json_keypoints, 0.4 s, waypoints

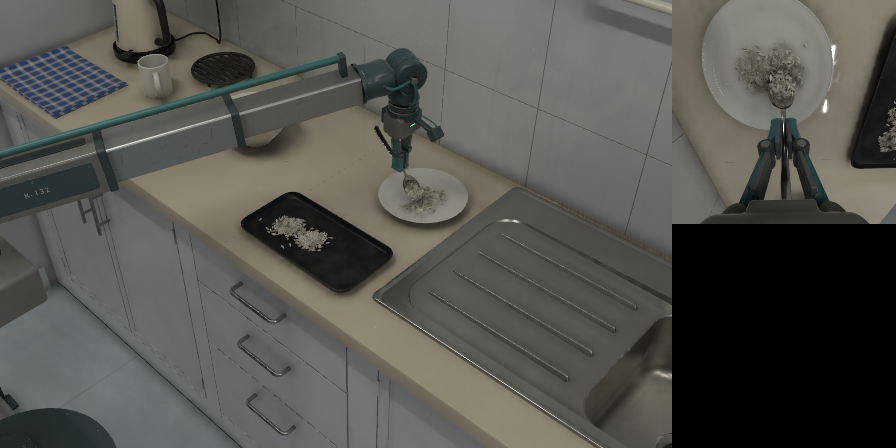R 873 -402 93, 0 2 -100, -100 1 0, 5. Base. Camera -259 -1325 1131, 55 54 -64, 69 -72 -2
{"arm": {"points": [873.0, -404.2, 213.1, 885.3, -402.3, 93.1, 859.9, -402.0, 93.2]}, "base": [0.0, 0.0, 0.000]}

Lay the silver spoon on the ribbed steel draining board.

{"arm": {"points": [872.4, -493.3, 211.4, 882.9, -427.9, 110.9, 862.9, -427.8, 110.9]}, "base": [0.0, 0.1, 0.000]}
